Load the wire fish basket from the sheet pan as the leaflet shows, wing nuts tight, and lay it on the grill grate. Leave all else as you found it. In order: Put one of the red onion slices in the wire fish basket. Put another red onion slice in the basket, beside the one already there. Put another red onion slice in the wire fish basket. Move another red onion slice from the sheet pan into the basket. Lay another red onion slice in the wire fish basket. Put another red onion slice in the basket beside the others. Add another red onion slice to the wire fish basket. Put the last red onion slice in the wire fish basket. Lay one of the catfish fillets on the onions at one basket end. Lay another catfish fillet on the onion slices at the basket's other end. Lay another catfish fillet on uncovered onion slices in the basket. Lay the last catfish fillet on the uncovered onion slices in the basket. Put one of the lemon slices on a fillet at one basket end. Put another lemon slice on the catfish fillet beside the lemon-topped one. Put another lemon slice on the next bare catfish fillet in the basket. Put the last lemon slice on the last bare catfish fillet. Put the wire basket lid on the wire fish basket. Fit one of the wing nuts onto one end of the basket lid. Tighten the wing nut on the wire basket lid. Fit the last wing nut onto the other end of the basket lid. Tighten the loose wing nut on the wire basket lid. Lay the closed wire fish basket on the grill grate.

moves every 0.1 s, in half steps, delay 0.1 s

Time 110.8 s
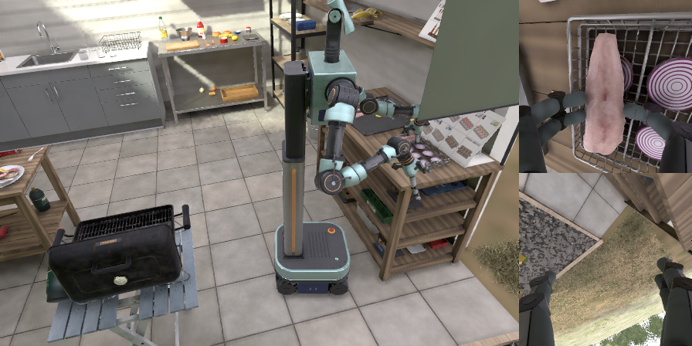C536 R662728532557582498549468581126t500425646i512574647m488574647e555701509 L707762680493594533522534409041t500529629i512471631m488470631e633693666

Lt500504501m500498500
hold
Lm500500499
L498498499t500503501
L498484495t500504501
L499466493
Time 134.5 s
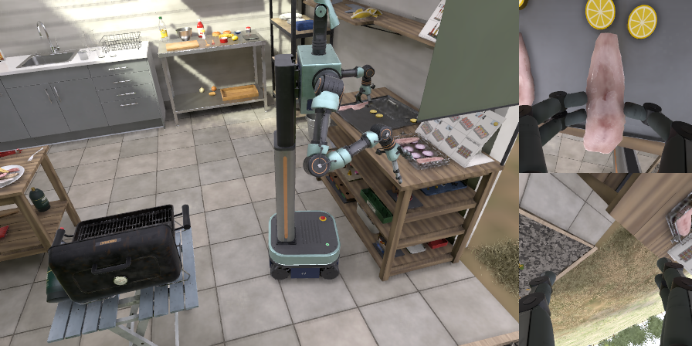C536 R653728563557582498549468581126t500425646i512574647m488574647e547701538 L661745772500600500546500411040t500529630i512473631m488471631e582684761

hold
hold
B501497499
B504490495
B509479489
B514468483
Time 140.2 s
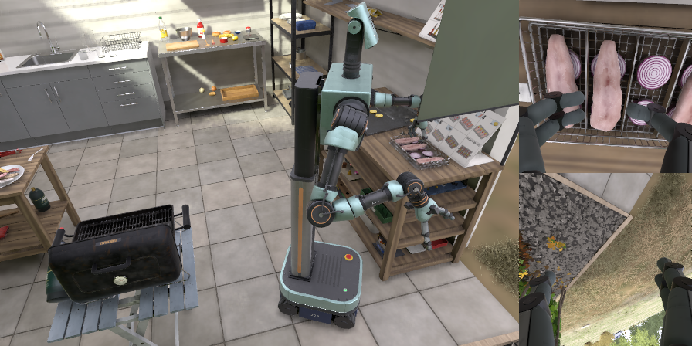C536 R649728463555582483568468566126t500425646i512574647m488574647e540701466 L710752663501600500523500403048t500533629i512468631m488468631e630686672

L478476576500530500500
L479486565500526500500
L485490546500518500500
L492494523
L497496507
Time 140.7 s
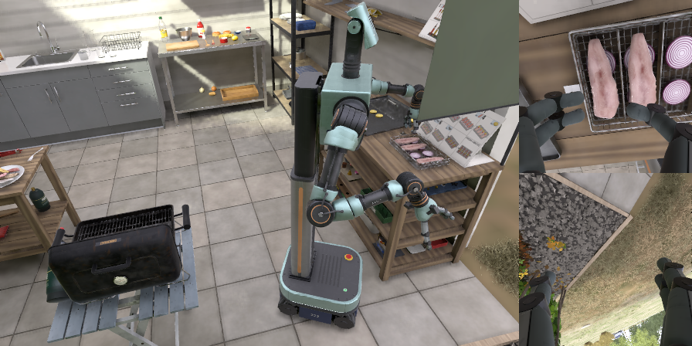C536 R649728463555582483568468566126t500425646i512574647m488574647e540701466 L706745679500600500502500400048t500533629i512468631m488468631e627672684

hold
L496498498500500500500
hold
hold
B498504502
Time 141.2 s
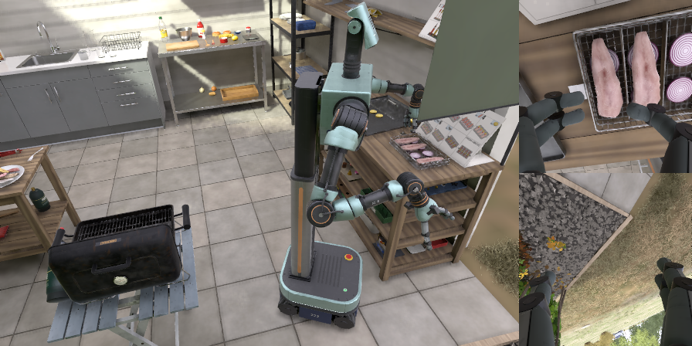C536 R649728463555582483568468566126t500425646i512574647m488574647e540701466 L705745681500600500499500400048t500533629i512468631m488468631e627671684

B494512505
B490522509
B485531512
B481541516
B477548520
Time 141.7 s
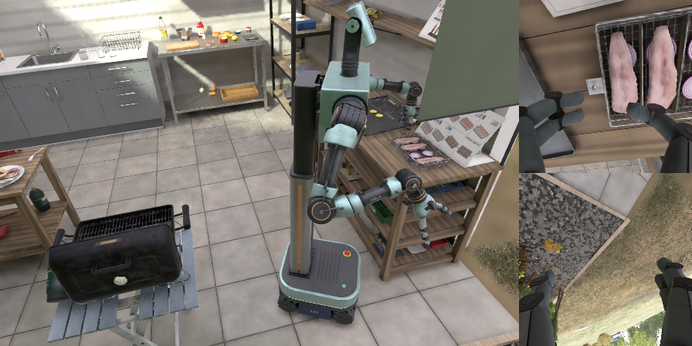C536 R650728472555582485567467567126t500425646i512574647m488574647e541701474 L701744692500600501502501400048t500533629i512468631m488468631e623671694

B474554523
B471558524
B469563526
B468565527
B469565527
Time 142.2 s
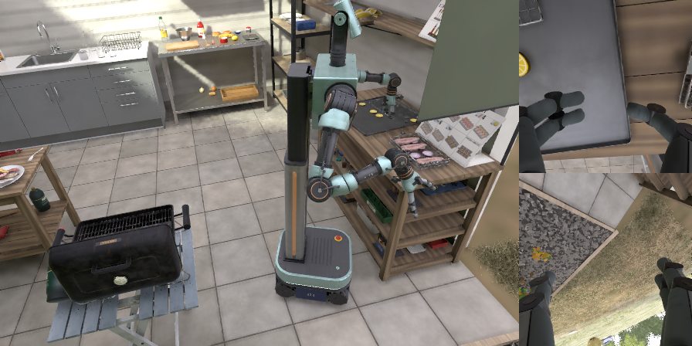C536 R652728510556582489561468572126t500425646i512574647m488574647e543701503 L685745733500600500510500400048t500533629i512468631m488468631e607671728

B469564527
L500496496 B469563526
B471558524
B474553522
B478546520
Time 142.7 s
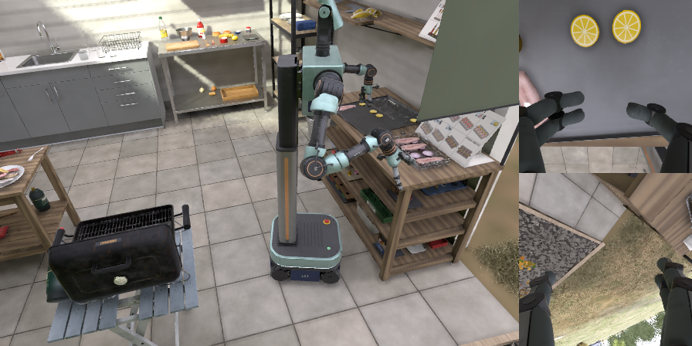C536 R650728550557582494555468577126t500425646i512574647m488574647e542701536 L665745775500600500518500402048t500533629i512468631m488468631e585671766

B482538516
B486529512
B490520508
B495511504
hold
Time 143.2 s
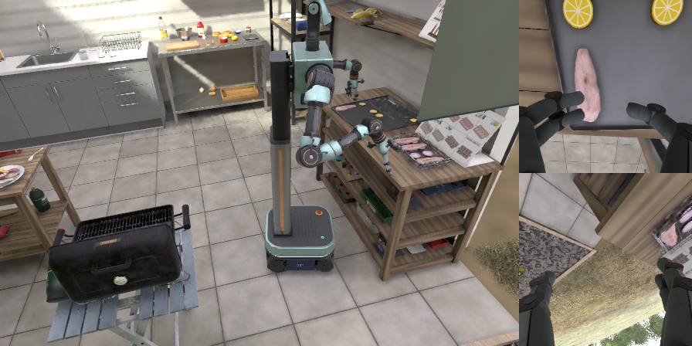C536 R647728578557582497550468581126t500425646i512574647m488574647e541701554 L648745804500600500524500403048t500533629i512468631m488468631e571671787

hold
hold
hold
hold
hold
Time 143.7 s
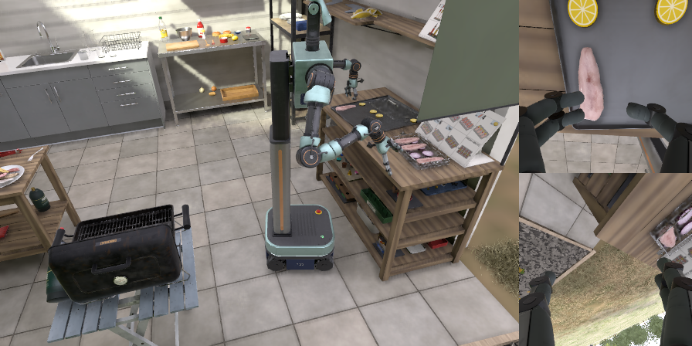C536 R647728578557582498550468581126t500425646i512574647m488574647e541701555 L647745804500600500524500403048t500533629i512468631m488468631e571671788

hold
hold
L498500499t500501501m500500501
L491512507500498500500
L480526517500496500500
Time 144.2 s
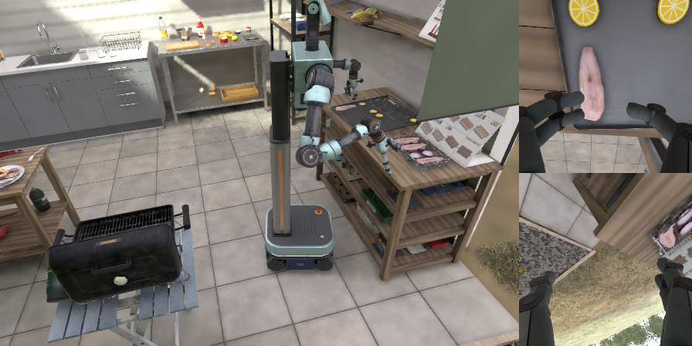C536 R647728579557582497550468581126t500425646i512574647m488574647e541701555 L647745804500600500524500403048t500533629i512468631m488468631e571671788

L471548527500494500500
L470562529500494500500
L480562517
L491550505
L498536499
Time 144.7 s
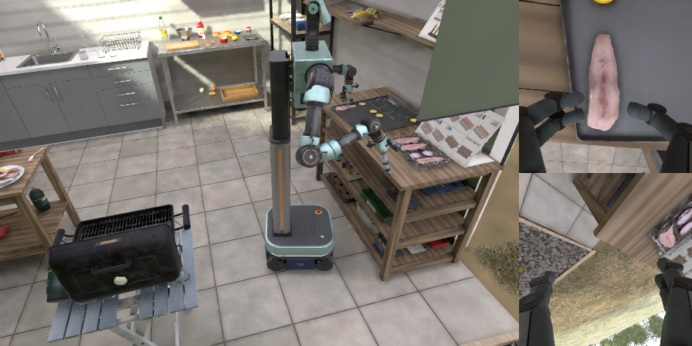C536 R647728579557582497550468581126t500425646i512574647m488574647e540701555 L642757810500600500528500404049t500534630i512468631m488468631e570676785

L498522499
L498516499
L499514497
L502508490
L503500482
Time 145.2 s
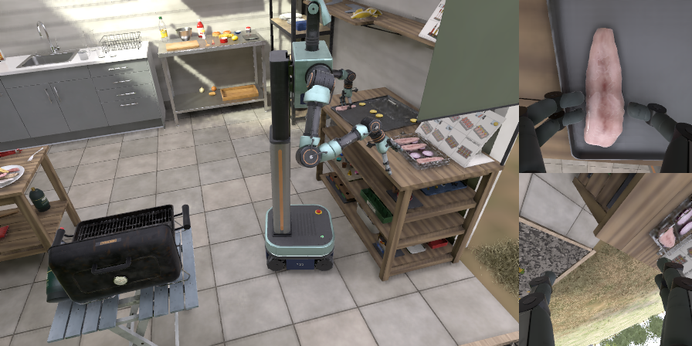C536 R647728579557582497550468581126t500425646i512574647m488574647e540701555 L642764810500600500528500404049t500534630i512468631m488468631e572682781

L504498476
L504498476
L504498486
L503498497
L503500503
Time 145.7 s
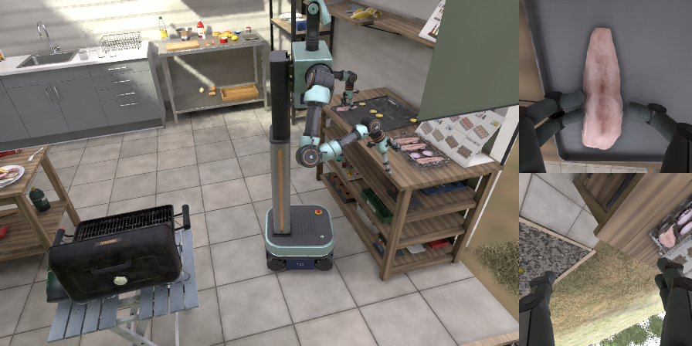C536 R647728579557582497550468581126t500425646i512574647m488574647e540701555 L643765806500600500528500404049t500534630i512468631m488468632e572683780

L503504503
L505506504
L505508504
hold
hold
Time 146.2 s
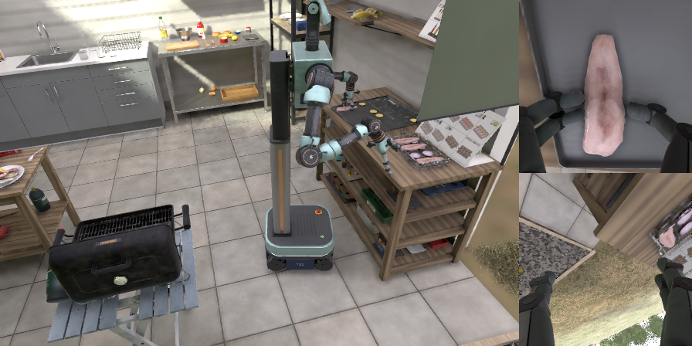C536 R647728579557582497550468581126t500425646i512574647m488574647e541701555 L645767807500600500528500404049t500534630i512468631m488468632e574685779

Lm500499500
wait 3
Lt500495500i500505500m500505500
hold
Li500505500
Lt500502500i500505500m500501500
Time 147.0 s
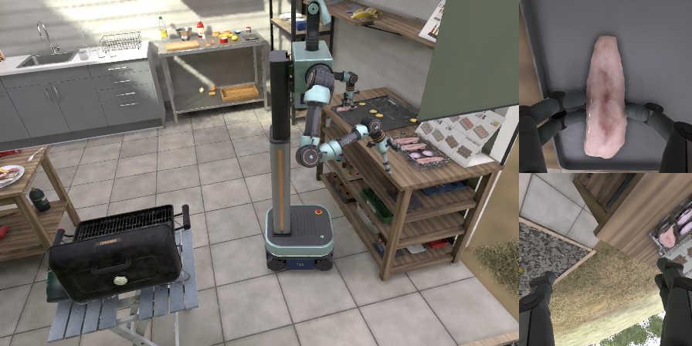C536 R647728579557582497550468581126t500425646i512574647m488574647e540701555 L645767807500600500528500404043t500531630i512472631m488471631e574685778

Lt500497499i500501499m500502499
Lt500494498i500502499m500503499
L498494499
L497482501m500503499
L497464501i500503499
L500444500m500504498
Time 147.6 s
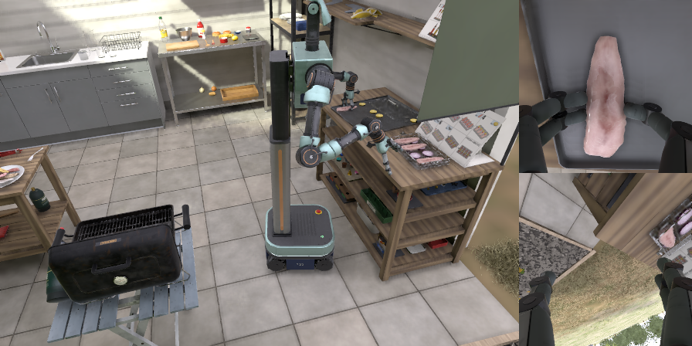C536 R647728579557582497550468581126t500425646i512574647m488574647e540701555 L645766807500600500528500404040t500529630i512472631m488471631e574684779

L505436483t500495498m500505498
L521432457500498500500i500504499
L533444429500496500500
L545466410500494500500
L549484397500494500500
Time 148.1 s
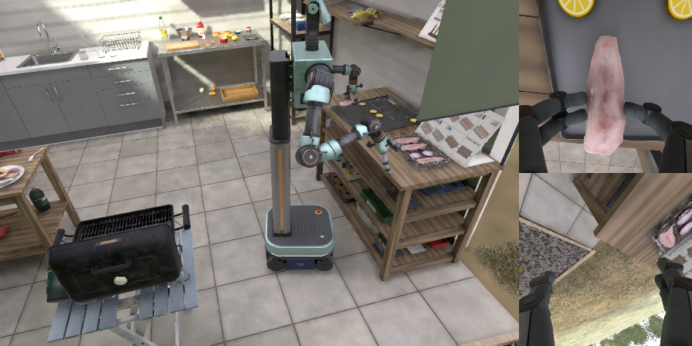C536 R646728579557582497550468581126t500425646i512574647m488574647e540701555 L647753802500600500529500404040t500529630i512473631m488471630e572679783

L551490396500494500500
L551490396500494500500
L550490398498494499500
L549490395498494499500
L549490397500494500500
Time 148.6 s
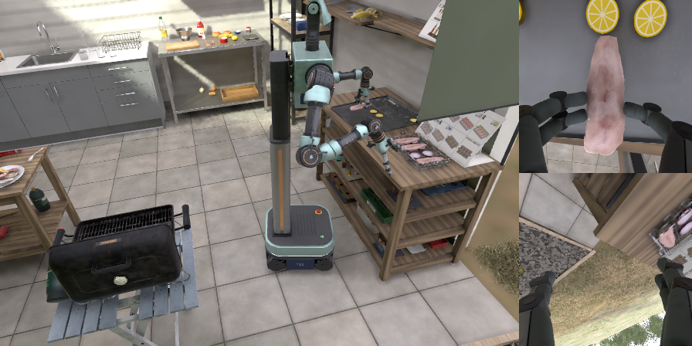C536 R647728579557582497550468581126t500425646i512574647m488574647e540701555 L662749774500600500535500406040t500529630i512473631m488472630e582693768

L551492396500494500500
L551492396500494500500
L551490396500494500500
L548490399500494500500
L550490398500494500500
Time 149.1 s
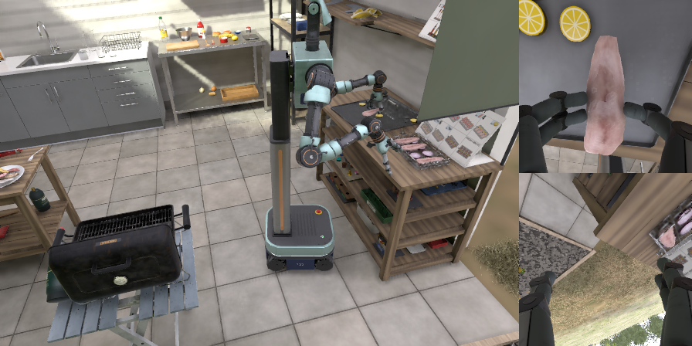C536 R647728579557582497550468581126t500425646i512574647m488574647e540701555 L675747748500600500540500408040t500529630i512473631m488472630e597702745

L548490399500494500500
L550490399501494498500
L545492406501494498500
L538492423
L527492442500496500500
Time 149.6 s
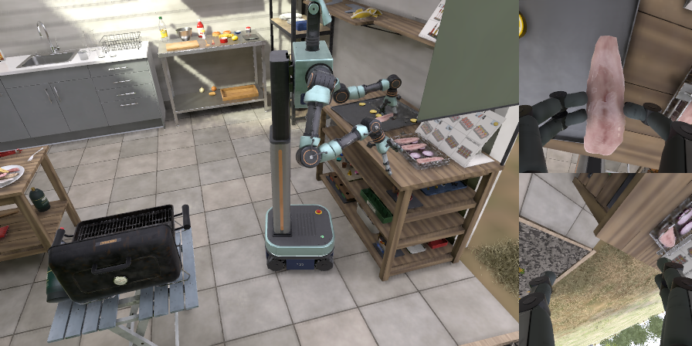C536 R647728579557582497550468581126t500425646i512574647m488574647e540701555 L688746722500600500545500410040t500529630i512473631m488472630e609700723

L515494470
L505496489
L498498499
hold
hold
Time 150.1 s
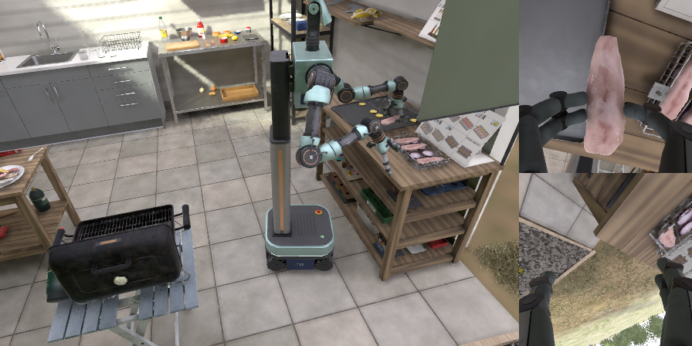C536 R647728579557582498550468581126t500425646i512574647m488574647e540701555 L692745714500600501546501411040t500529630i512473631m488472630e613697716

hold
hold
L498498504
hold
hold
hold
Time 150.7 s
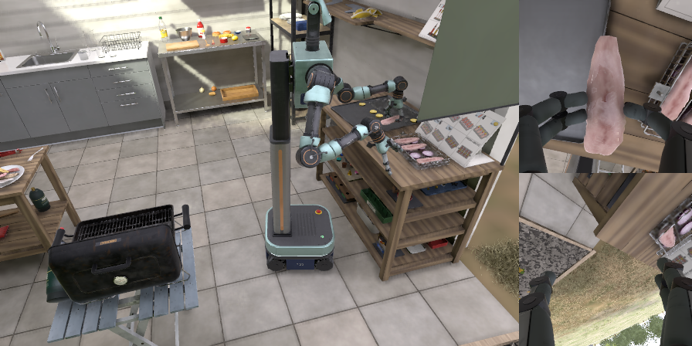C536 R647728579557582498550468581126t500425646i512574647m488574647e540701555 L692745714500600500546500411040t500529630i512473631m488472630e613697717

B502497496
B509487483
B518473466
B526460451
B529454443
B530452441
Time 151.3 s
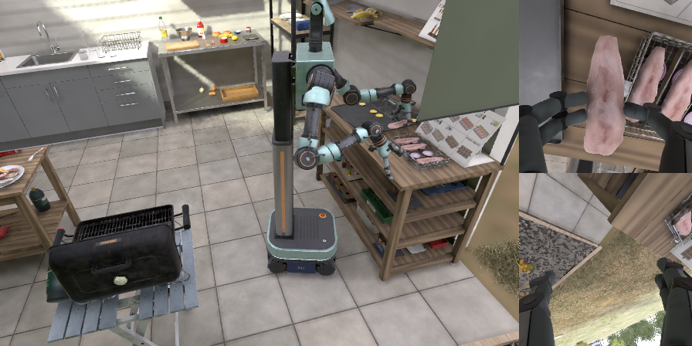C536 R645727562557582492556468576126t500425646i512574647m488574647e538701546 L702745694500600500539500408040t500529630i512473631m488472630e624697701

B528456445
B521467459
B512482475
hold
hold
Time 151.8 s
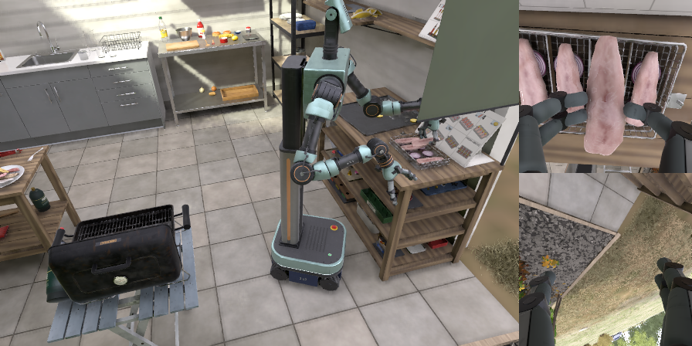C536 R639729524555582484568467566126t500425646i512574647m488574647e529701528 L716745644500600501523501403040t500529630i512473631m488472630e640697667

hold
hold
hold
hold
Lt500494497i500504498m500504499
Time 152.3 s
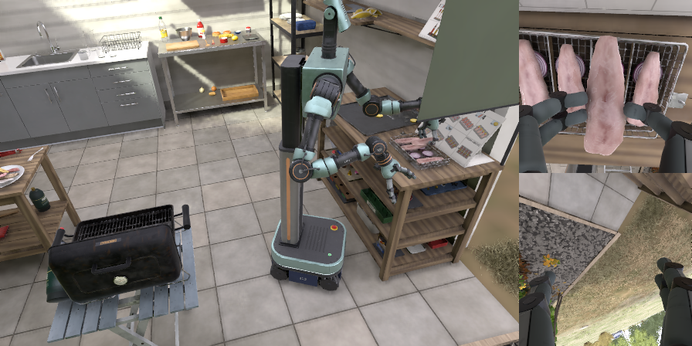C536 R638728526555582483568468566126t500425646i512574647m488574647e530701529 L716745647500600500523500403040t500529630i512473631m488472630e640697667

hold
hold
hold
L496514498
L495532496
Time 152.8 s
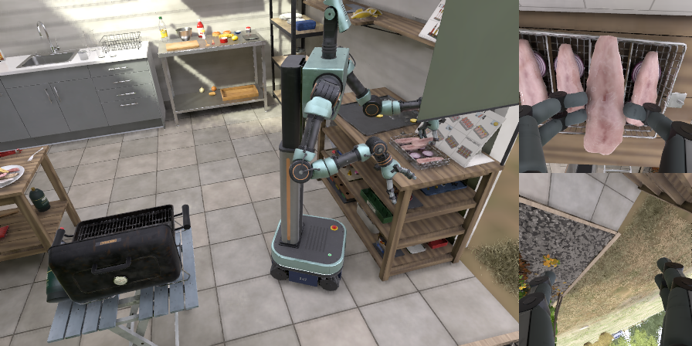C536 R638728526555582483568468566126t500425646i512574647m488574647e530701529 L716745646500600500523500403039t500529630i512473630m488471631e640697667

L493554497
L492562499498498499500
L494560499
L496548500
L498532499
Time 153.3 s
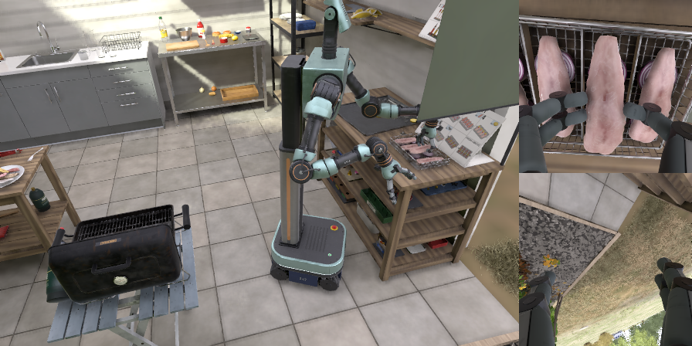C536 R638728525555582483568468566126t500425646i512574647m488574647e530701529 L715758645500600500524500403039t500529630i512473630m488471631e638699667

L497522501
L499512502
hold
hold
hold
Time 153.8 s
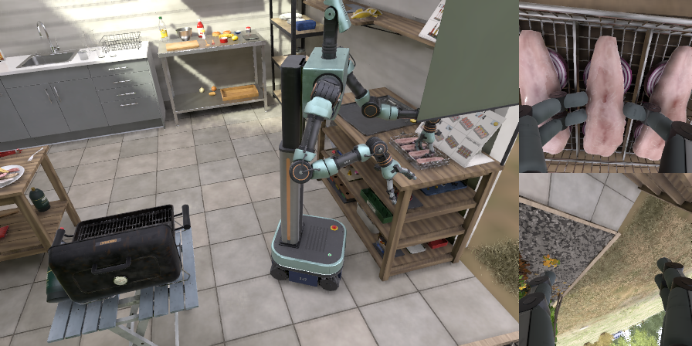C536 R638728525555582483568468566126t500425646i512574647m488574647e530701529 L715764645500600500524500403039t500529630i512473630m488471631e639698667

Lt500497499i500502499m500502499
Lt500500501i500500501m500501500
Lt500502500i500498500m500498500
Lt500503500i500497500m500497500
Lt500504500i500496500m500496501
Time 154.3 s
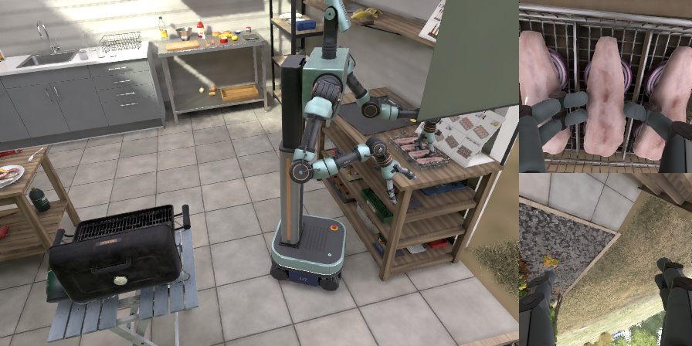C536 R638728525555582483568468566126t500425646i512574647m488574647e530701529 L715764645500600500524500403041t500529630i512472631m488471631e638698667

Lt500503500i500497500
Lm500499500
hold
L498490499
L498474499
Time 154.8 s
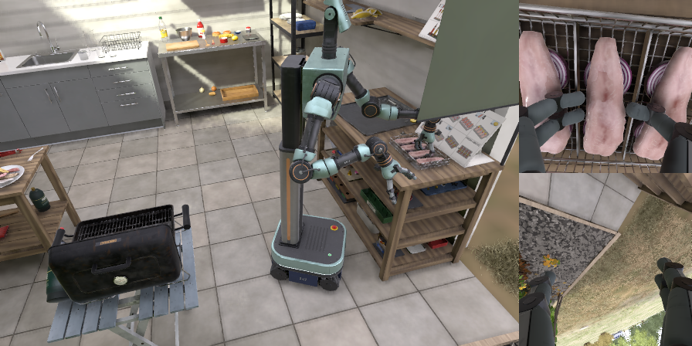C536 R638728525555582483568468566126t500425646i512574647m488574647e530701529 L715764645500600500524500403047t500533630i512469630m488468631e638698667

L498450504
L497428507
L495428526500508500500
L488446558502520501500i500499500
L482472588501532503500
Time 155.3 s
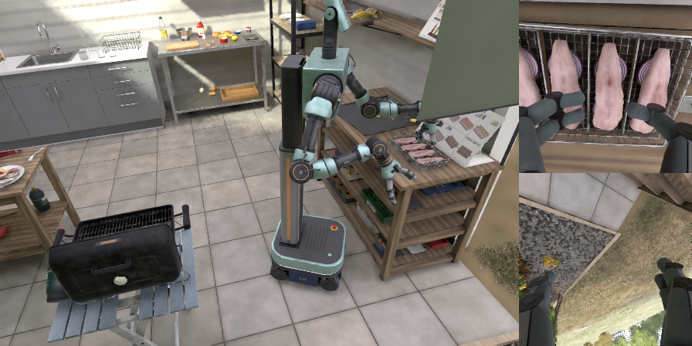C536 R638728525555582484568468566126t500425646i512574647m488574647e530701529 L714750648501600500520500402048t500533630i512469630m488468631e638699669

L479488604499538502500
L479494615499540502500
L477496614500540500500
L477496614500540500500
L477496614500540500500
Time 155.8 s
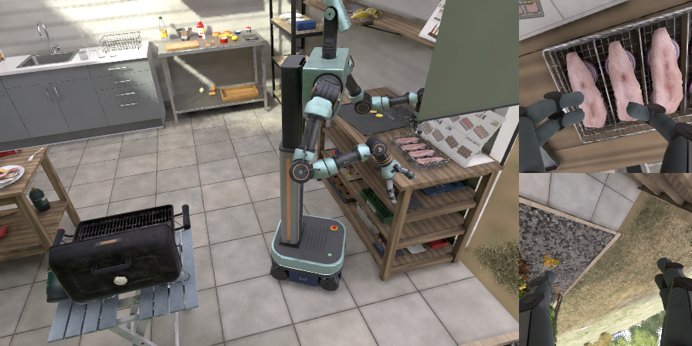C536 R638728525555582484568468566126t500425646i512574647m488574647e530701529 L709747675500600500487500401048t500533630i512468630m488468631e633702689

L478496612500540500500
L478496612500540500500
L478496612500540500500
L478496612500540500500
L477496610500538500500
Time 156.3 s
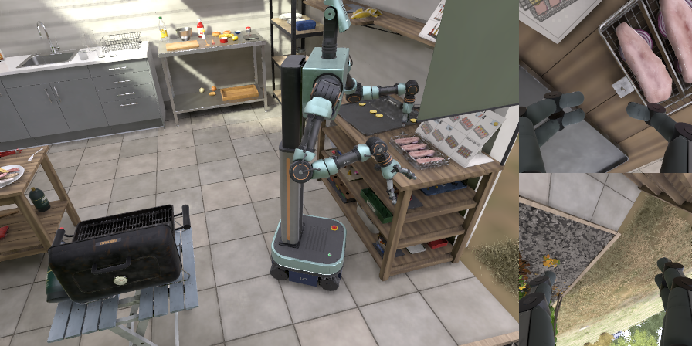C536 R638728526555582483568468566126t500425646i512574647m488574647e530701529 L704747704500600500453500412048t500533630i512468630m488468631e627697716

L476494612500538500500
L479494611500538500500
L477494614500540500500
L477496610500540500500
L478496612500540500500
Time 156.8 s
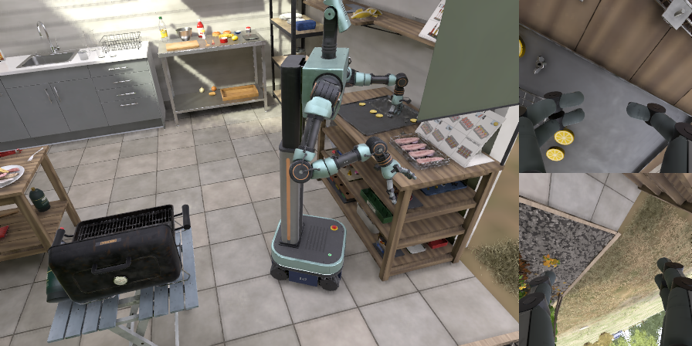C536 R638728526555582483568468566126t500425646i512574647m488574647e530701529 L699746732500600500425500433048t500533630i512468630m488468631e620682738

L478494612500540500500
L476494612500540500500
L477494610500540500500
L478496602500538500500
L483496586500532500500
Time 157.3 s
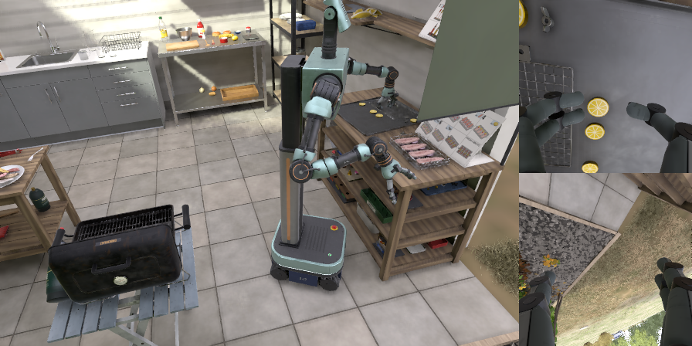C536 R638728526555582483568468566126t500425646i512574647m488574647e530701529 L694745758500600500408500460048t500533630i512468630m488468631e617668748

L487496562501522498500
L491496535503514499500
hold
hold
hold
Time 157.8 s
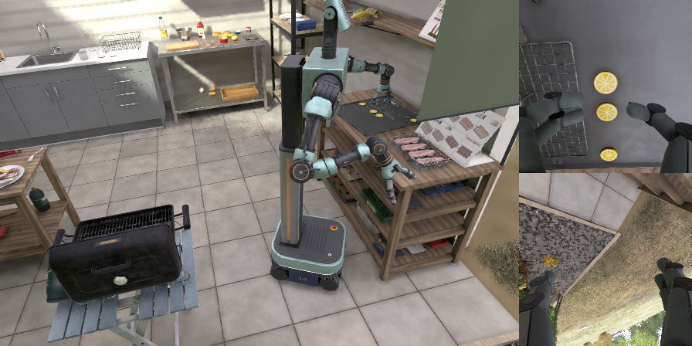C536 R639728526555582483568468566126t500425646i512574647m488574647e530701529 L691745772500600500403500477048t500533630i512468630m488468631e618665749

hold
hold
L497496497
hold
L497496497
hold
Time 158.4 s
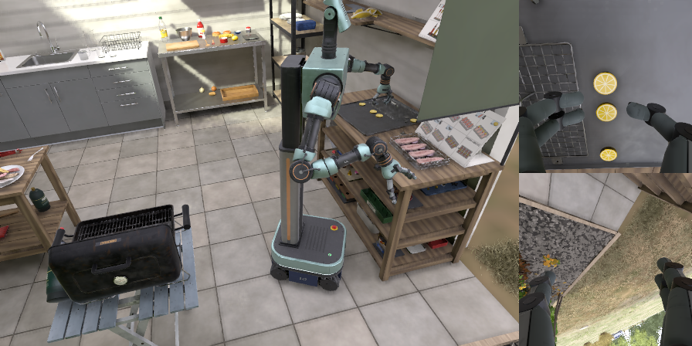C536 R639728526555582483568468566126t500425646i512574647m488574647e530701529 L691745772500600500403500477048t500533630i512468630m488468631e618665750

hold
L498516499t500501501i500499502m500499501
L498538499
L498564499
L500576500500500500500
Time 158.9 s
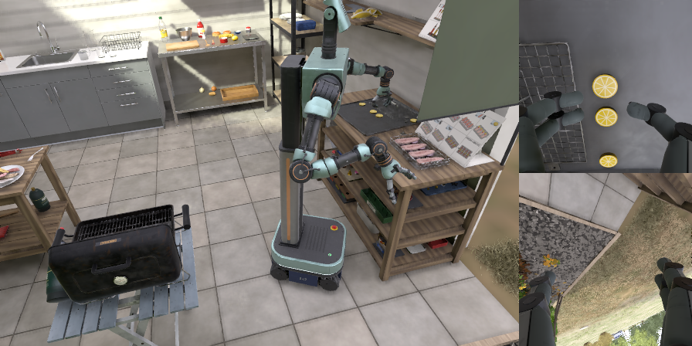C536 R638728526555582483568468566126t500425646i512574647m488574647e530701529 L691750772500600500403500477050t500534631i512467632m488467632e618668748

L501572498
L498556499
L497538501
L498526499
L498514499
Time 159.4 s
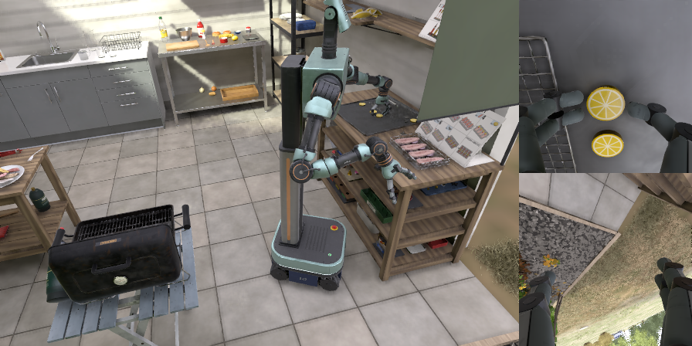C536 R639728526555582483568468566126t500425646i512574647m488574647e530701529 L691765772500600500403500477050t500534631i512467632m488467632e625679738

hold
L496500498500500500500
hold
hold
Lt500496499i500504499m500504499
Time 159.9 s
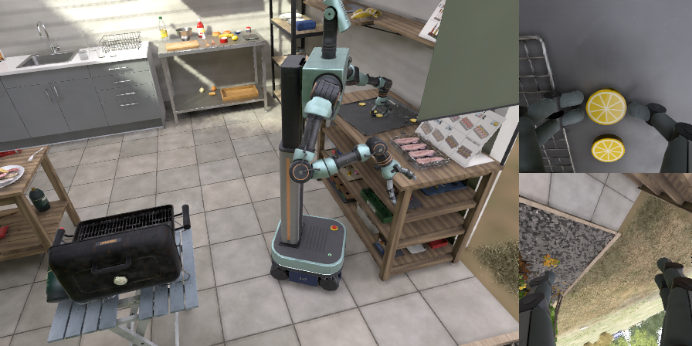C536 R638728526555582483568468566126t500425646i512574647m488574647e530701529 L691767772500600500403500477050t500534631i512467632m488467632e626680737

Lt500495499i500505499m500505499
hold
Li500505499m500505499
Li500505500m500501500
Lt500498499i500505500
Lt500496499i500501500m500501500
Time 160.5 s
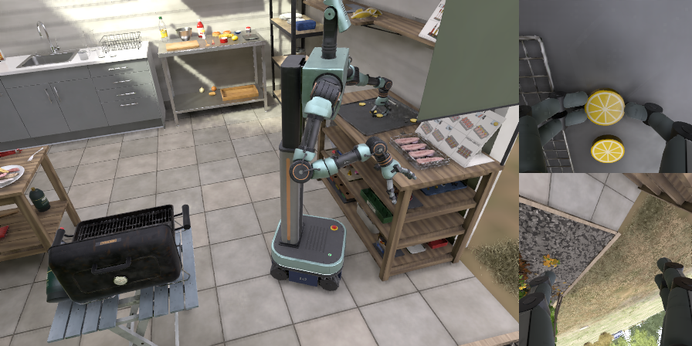C536 R638728526555582483568468566126t500425646i512574647m488574647e530701529 L691767772500600500403500477041t500530630i512473631m488471631e626680737

Lt500494498i500501499m500503499
Lt500492497i500503498m500505498
L498488499
L498474499t500494498
L497452501
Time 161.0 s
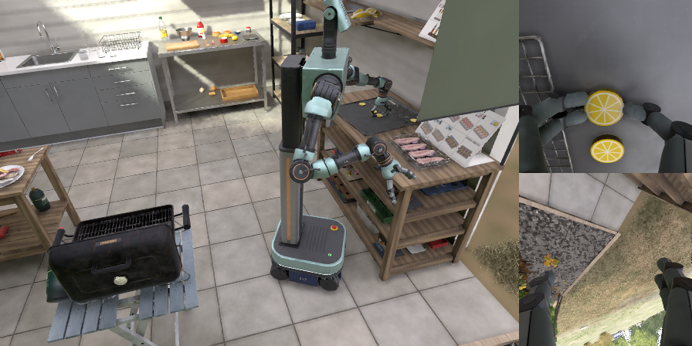C536 R639728526555582483568468566126t500425646i512574647m488574647e530701529 L691767772500600500403500477039t500528629i512473630m488472630e625680737

L498438495
L502432470
L507436438
L509456408
L512476392
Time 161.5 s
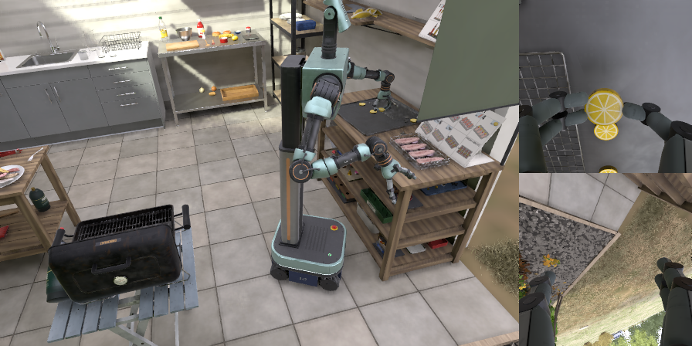C536 R638728526555582483568468566126t500425646i512574647m488574647e530701529 L692753766500600500403500477038t500528629i512473630m488472630e618672746

L511488387
L514488386498502499500
L515488384
L514490386
L513490384
